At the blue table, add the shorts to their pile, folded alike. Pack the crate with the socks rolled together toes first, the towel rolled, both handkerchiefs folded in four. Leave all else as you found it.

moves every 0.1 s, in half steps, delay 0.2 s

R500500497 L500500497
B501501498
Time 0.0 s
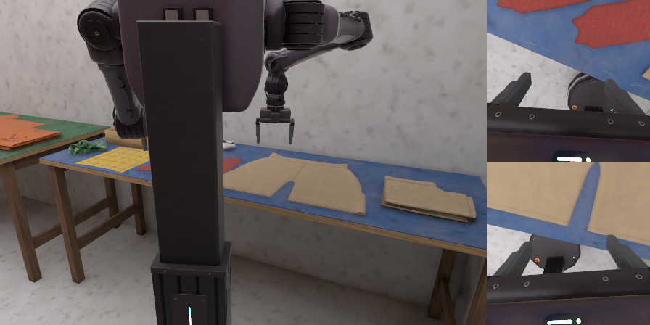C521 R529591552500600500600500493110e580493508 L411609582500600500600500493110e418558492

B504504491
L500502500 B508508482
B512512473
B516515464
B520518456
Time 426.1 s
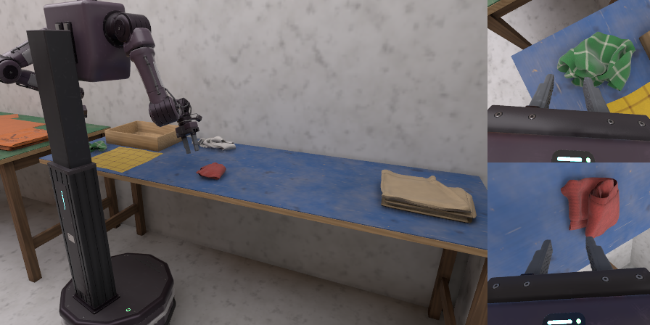C521 R442621613526591467574459447050e430560542 L280607665467589533581508558043e275526568

hold
hold
hold
hold
hold
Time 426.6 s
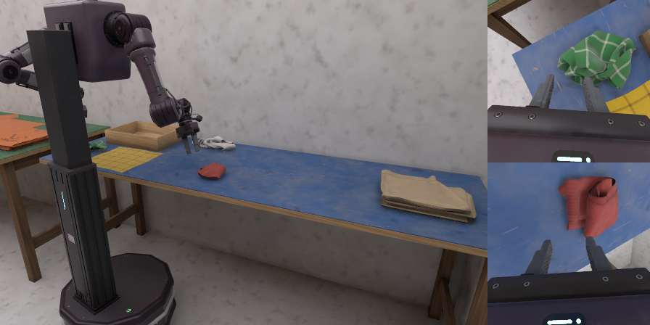C521 R442621613526591468575460447050e430560542 L280607664467588533581508559043e276526567

R502502501
R509502508504498495500
R524502518509492489500
R541502529514488486500
R554500542520484482500e530486499
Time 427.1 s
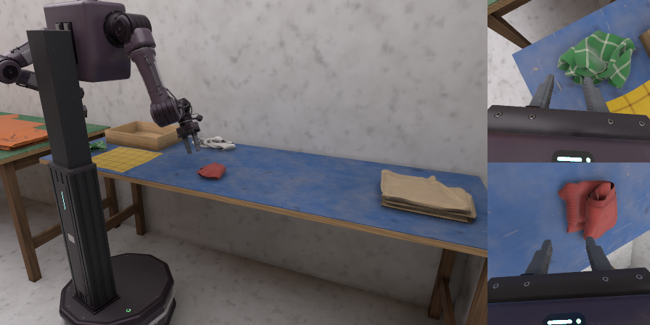C521 R444621614531591471574458448050e432559542 L280607664467588533581508559043e276526567

R562498554525480479500e538480498
R564498563528474479500e549474497
R560496565531470481500
R554496563533468488500e560460493
R545498558532466495500e559454492
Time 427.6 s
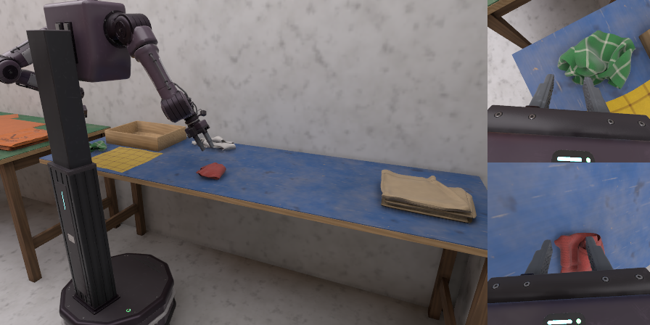C521 R461620630550587501577456454050e444553542 L280607664467588533581508559043e276526567

R532504542527466504500e559448489
R522508523521468515500e557442487
R514512499514472524500e552438484
R507514472506478531500e548434483
R503516446496484536500e542434480
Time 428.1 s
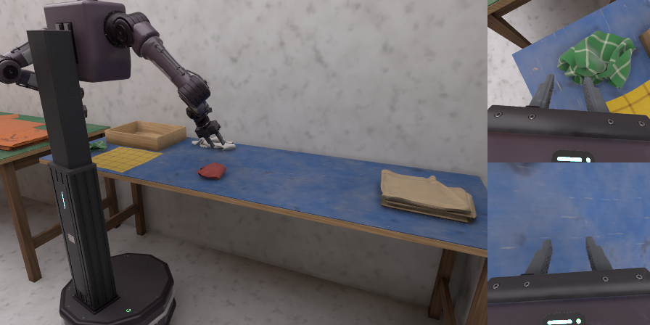C521 R470621639538586534591471470050e460538539 L280607664467588533581508559043e276526567

R503512424489492538500e536434478
R503506409484500541500e531436479
R502498400480508540500e523440478
R500490399477512538500e517446480
R498484405478514533500e512452482
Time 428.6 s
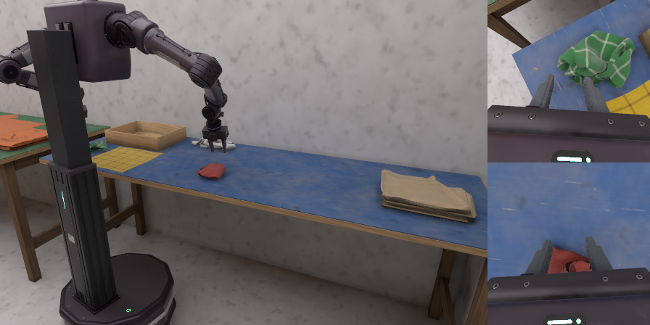C521 R471623618504596526597503475050e469521533 L280607664467588533581508559043e276526567

R496482417480516528500e508462484
R496482432481516523500e504472485
R497484451486512517500e502480491
R496490471491508511500e503486497
R497498487
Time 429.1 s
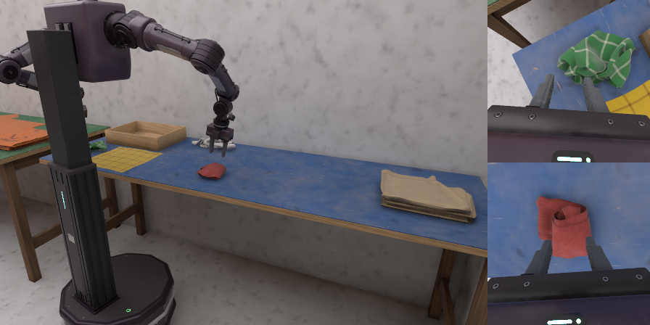C521 R470618598483598510589520460050e471511529 L280607664467588533581508559043e276526567

hold
R498502499
hold
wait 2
R501514498502498504503
R504530498504496508509
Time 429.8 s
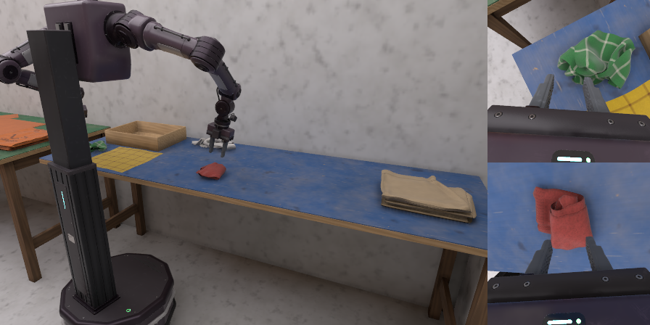C521 R470617596481598509588521458050e471510529 L280607664467588533581508559043e276526567

R508546496505496512500
R508554496507496516513
R507550498507494516500
R504542498507494514500
R501534498504498508500
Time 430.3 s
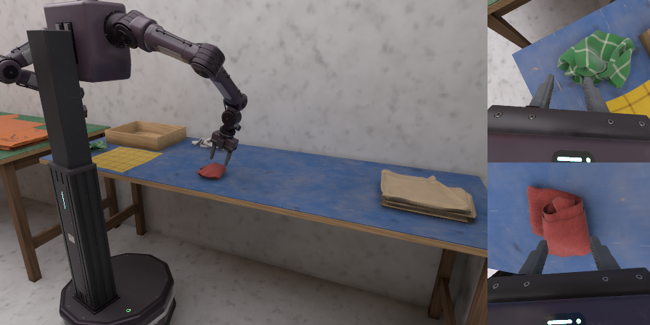C521 R472629595468594513587534463063e471518533 L280607664467588533581508559043e276526567

R498530499
R497528500
R497526500
R497520500
R496516502
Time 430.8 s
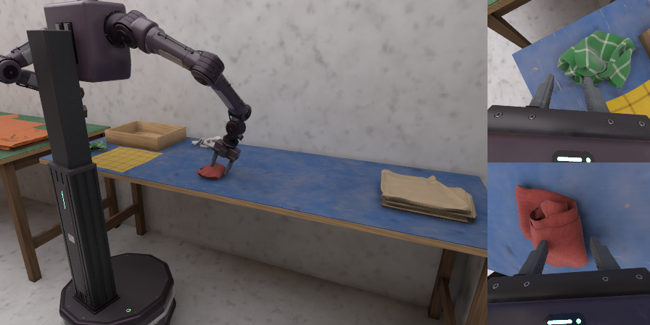C521 R472637595465592514586538465063e470523538 L280607664467588533581508559043e276526567

R496510502
R496506502
hold
hold
hold
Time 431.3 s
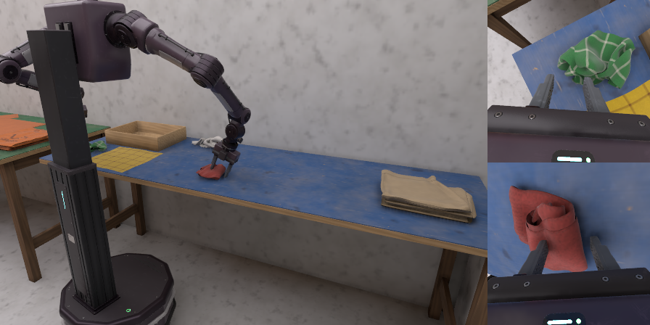C521 R472639596465593514586538465063e469524539 L280607664467588533581508559043e276526567

hold
R493502502503500505495
R489502504505500512500
R486502504506498515500
R483504504506498515495
R486504504506500515500
R489504504506500515495
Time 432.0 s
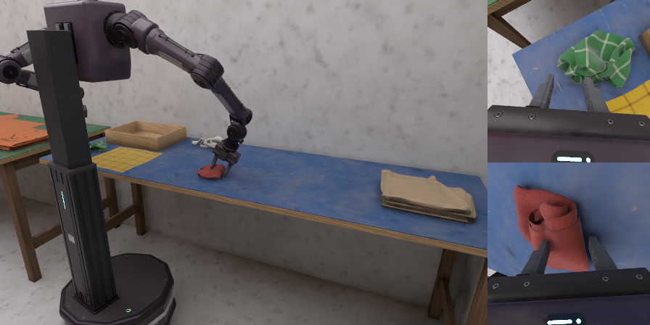C521 R471639596458589517583545466054e469526540 L280607664467588533581508559043e276526567

R485506506507500516500
R488504505507500516495
R485506506507500516500
R491506505507500514495
R488506505506498515500
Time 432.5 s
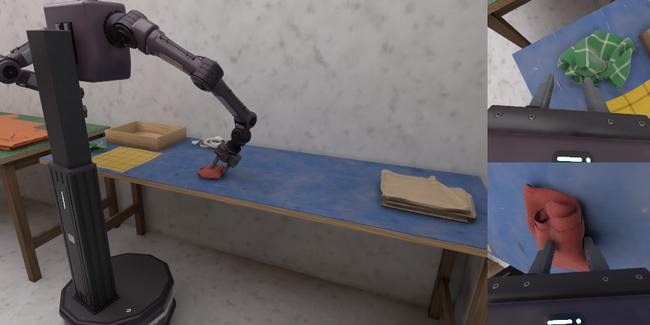C521 R469638596447582522576557469044e468529545 L280607664467588533581508559043e276526567

R491504505506500515495
R488504505507500514500
R493500502505500509495
R492500504502500507500
R497496503502500501495
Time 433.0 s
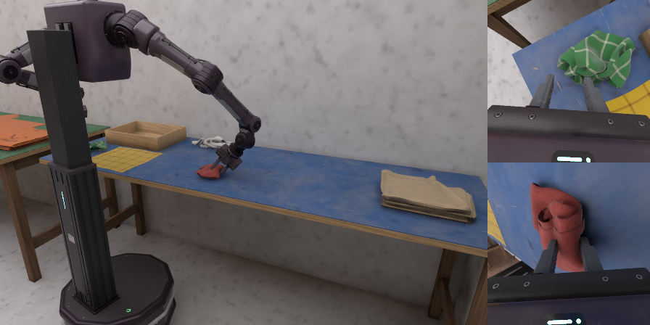C521 R467639597437573526568568472028e467532553 L280607664467588533581508559043e276526567

R497498500
R498500499500500500495
hold
R500500500500500500495
R498502499
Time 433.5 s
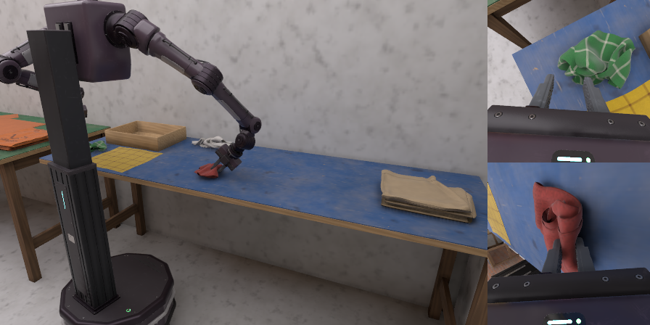C521 R467638598436572526567569473019e467532554 L280607664467588533581508559043e276526567

R498502499500500500495
hold
hold
hold
R496498499497500495496
R494494498492500488500
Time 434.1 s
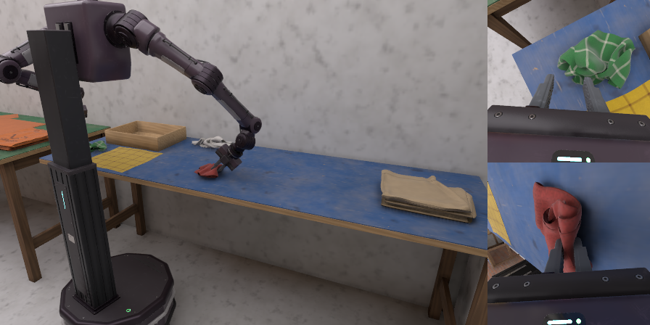C521 R467638598436572526567569473013e467532554 L280607664467588533581508559043e276526567

R497488497490502481505
R496486499486502476500
R493484499485500474500
R492484501485500474500
R490488502483502473500
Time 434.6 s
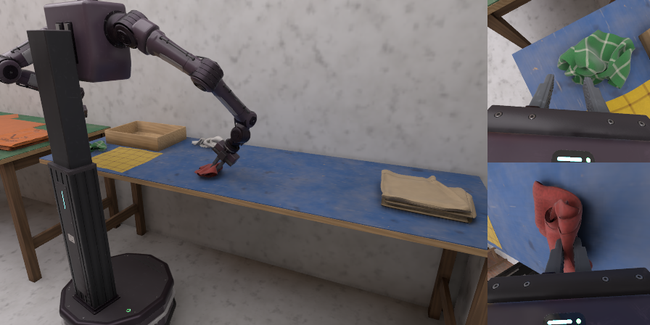C521 R465635597448584519576555466013e469526540 L280607664467588533581508559043e276526567

R490490502483502473500
R490490502485500474500
R489490504485500474500
R491490505483500473500
R489492507482498475500
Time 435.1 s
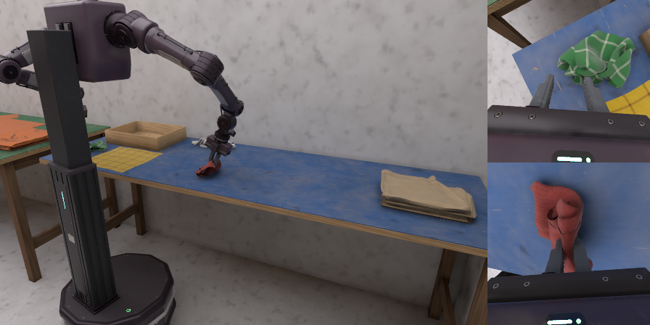C521 R463631598471596506587529459012e469522536 L280607664467588533581508559043e276526567

R488492505482498475500
R486494507485498474500
R486494507485498474500
R484496507483498473500
R485496509483498473500
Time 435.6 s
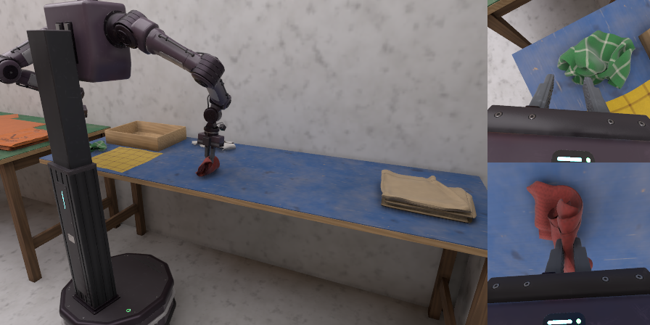C521 R460629600495599490591500458012e469526543 L280607664467588533581508559043e276526567

R484498510483498473500e495522566
R484500510483498473500e498514578
R481502510485496474500e502494598
R478504511486496473500e504472620
R481504510486498473505e493462637
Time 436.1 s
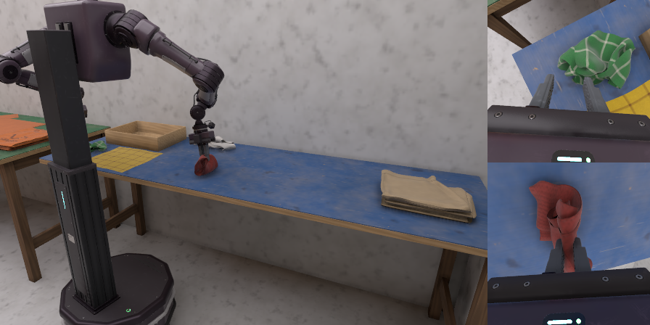C521 R456628603520595475588472462012e469530562 L280607664467588533581508559043e276526567

R484504507486500473500e473462643
R482504506484498472500e450468643
R481506508484498472500e427482632
R480508509487498471500e410490618
R480512509487496471500e396506598
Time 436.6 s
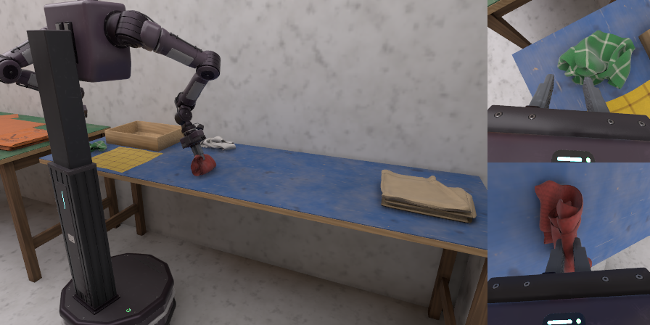C521 R451629606544583465578446470012e458522600 L280607664467588533581508559043e276526567

R478518511489496473500e387518578
R478520511492498478500e401524551
R484516510497498485500e429522527
R490510502498498493500e463512511
hold
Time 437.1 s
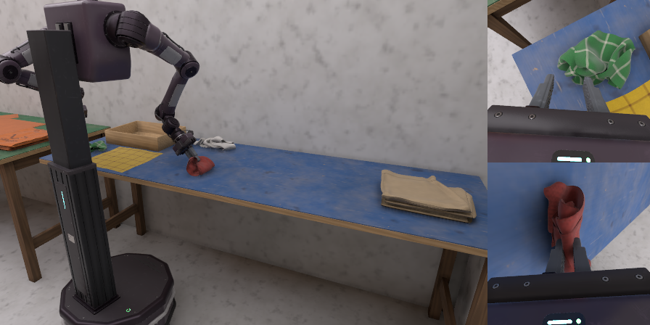C521 R446632609563566459563426477012e433526618 L280607664467588533581508559043e276526567

R500504497
hold
hold
hold
R501500498501500498504
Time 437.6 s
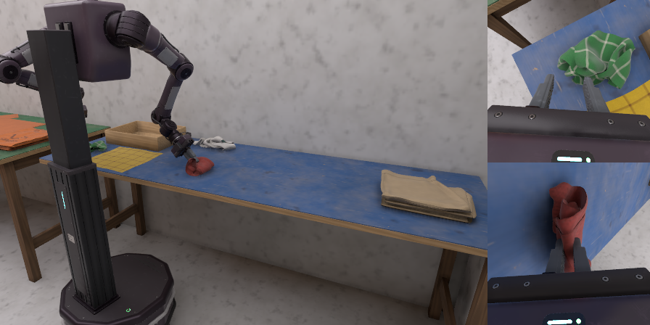C521 R445633609564565459562425478012e431526618 L280607664467588533581508559043e276526567

R503498497501500498510
R503496497500500500506
R504496498500500500511
R500498500
R496500502
R489502504499500502500
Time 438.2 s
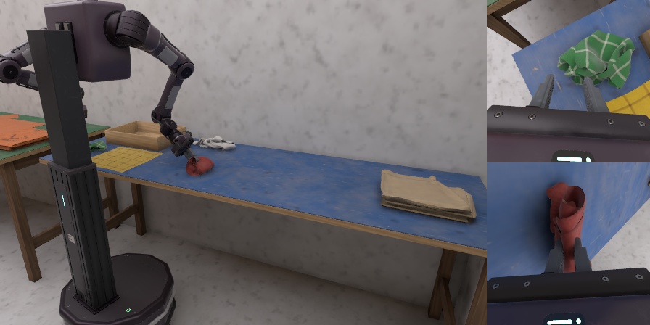C521 R446632609564565459562425478022e432525618 L280607664467588533581508559043e276526567

R484502507500500503504
R480502509500500503500
R478500511502500504508
R477492509505500512500
R477482509509500520508e557464490
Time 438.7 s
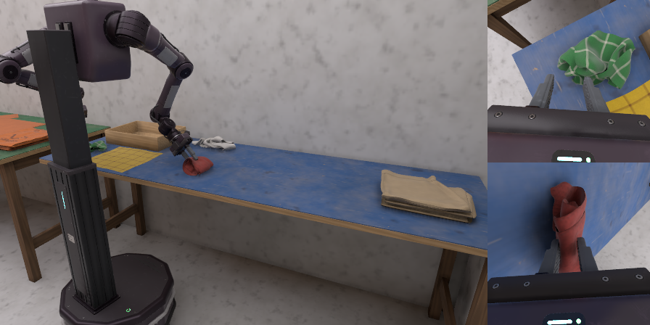C521 R442632611563566459563426478031e430525619 L280607664467588533581508559043e276526567

R482474509512500526500
R489472507514500527509
R497474500515500526500
R504476495515502526509
R508478494515504526500
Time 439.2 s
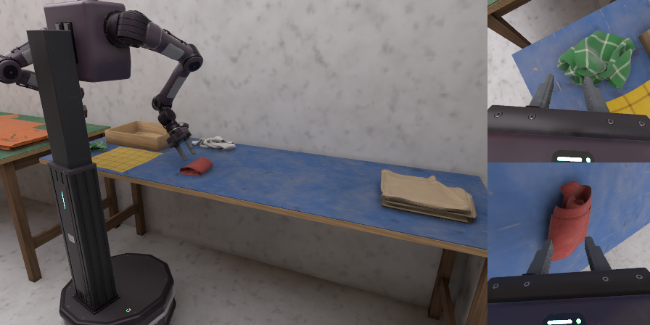C521 R437626614548582467577443471049e448513614 L280607664467588533581508559043e276526567

R512482492515504526509e576462433
R513486490515502526500e576476415
R515488489517502524511e570482402
R513494490517502524500e560492396
R512500492519502524511e549502387
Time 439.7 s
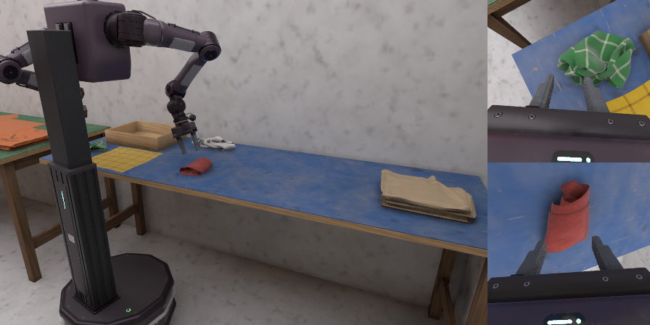C521 R440620612526594479587468462074e469504594 L280607664467588533581508559043e276526567

R513502490519502524500e539502384
R513502490518502522506e528498391
R511502493516502518500e516496415
R505502494511500512500
R503500497506500505500
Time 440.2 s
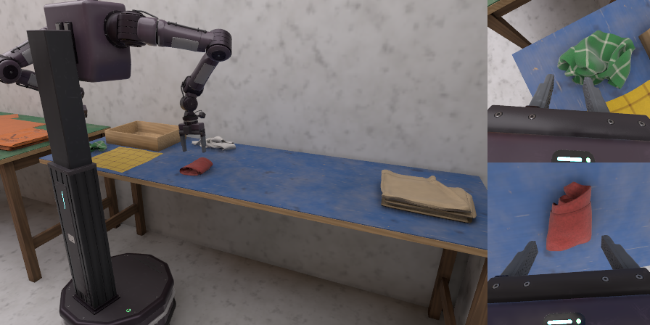C521 R444619610504600496590494457096e478504566 L280607664467588533581508559043e276526567

hold
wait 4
R500502497
hold
hold
hold
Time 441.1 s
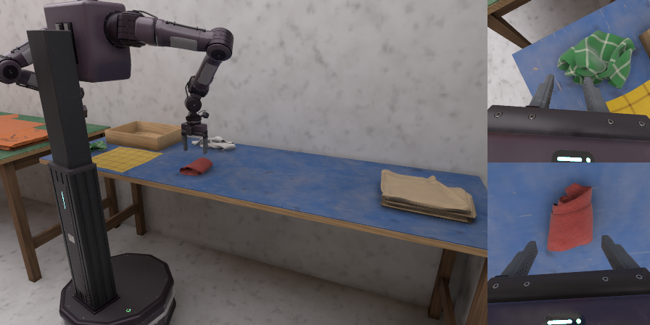C521 R445619609500600500590500457096e479503562 L280607664467588533581508559043e276526567

R502512501
R506524505500500500505
R509536508500502500500
R508546509500502500506
R505552507
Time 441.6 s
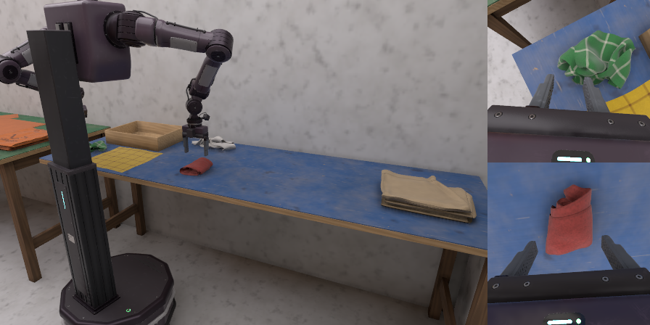C521 R446624610500600499590499457101e478506564 L280607664467588533581508559043e276526567

R502554501500502500500
R501552498
R500550500
R498540499
R498530499e493522496
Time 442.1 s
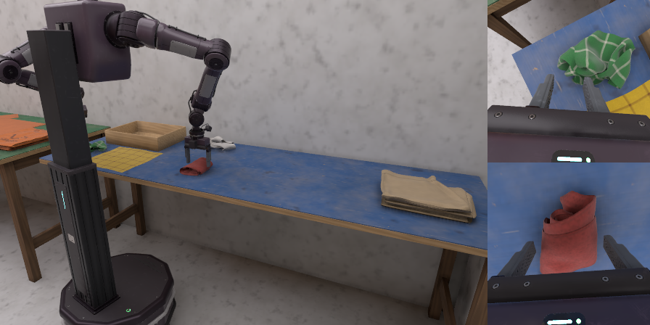C521 R447638611500600499590500456102e475514569 L280607664467588533581508559043e276526567

R498520499
R498510499
R499504502
hold
hold
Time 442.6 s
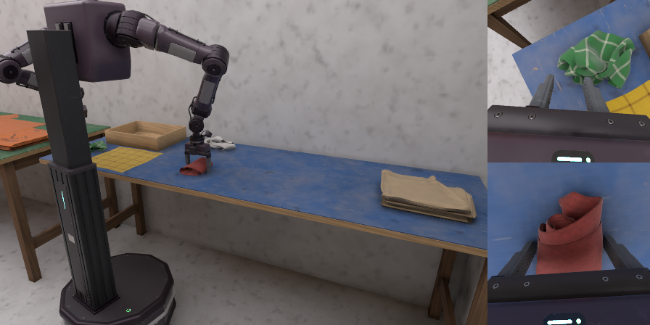C521 R447643611500600499590499456102e474517569 L280607664467588533581508559043e276526567

hold
R500502497500500500497
R500502497500500500496
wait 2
R500500500500500500497
hold
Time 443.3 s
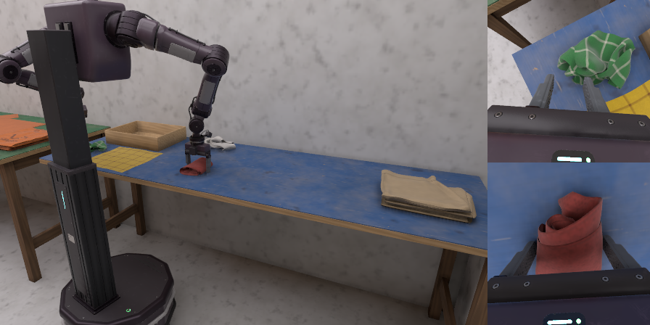C521 R447643611500600499590500456098e474517569 L280607664467588533581508559043e276526567

R497502500500500500497
R498502499
R498502499501500498497
hold
R498502499500500500497
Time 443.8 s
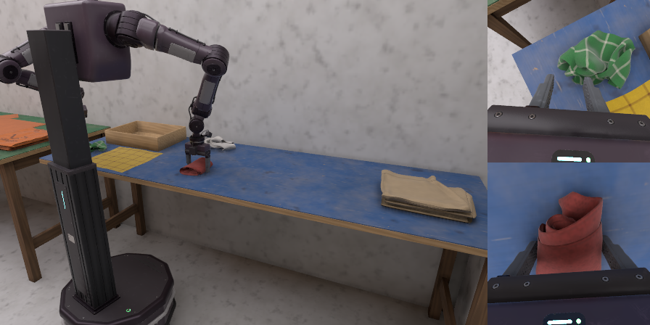C521 R447643611500600500590499456089e474517569 L280607664467588533581508559043e276526567

hold
R500500500500500500497
hold
R500502500500500500497
hold
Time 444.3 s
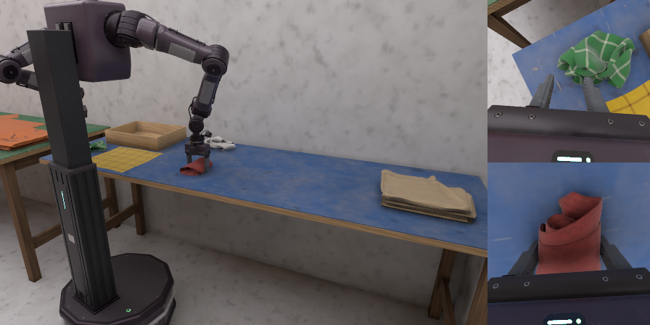C521 R447643611500600500590499456083e474517569 L280607664467588533581508559043e276526567

R498502499502500501497
hold
R498502499500500500497
hold
R500500500500500500497
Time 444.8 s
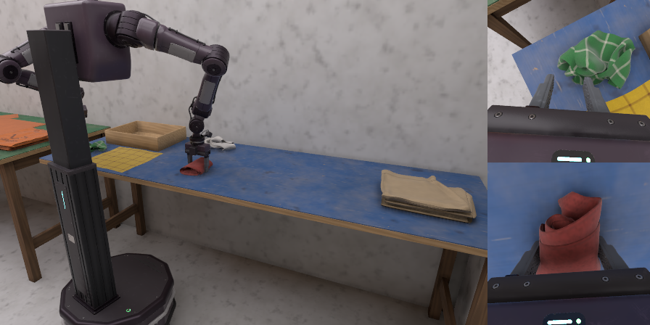C521 R447643611500600500590500456074e474517569 L280607664467588533581508559043e276526567

hold
R498502499500500500497
R498502499
R498502499500500500497
hold
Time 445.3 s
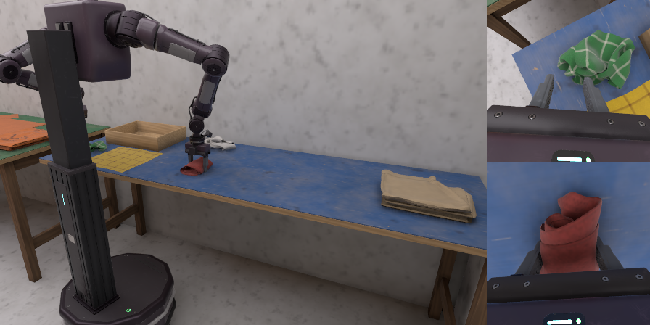C521 R447643611500600500590500456068e474517569 L280607664467588533581508559043e276526567

R500502500500500500497
hold
R497500500500500500497
hold
R500502500501500498497
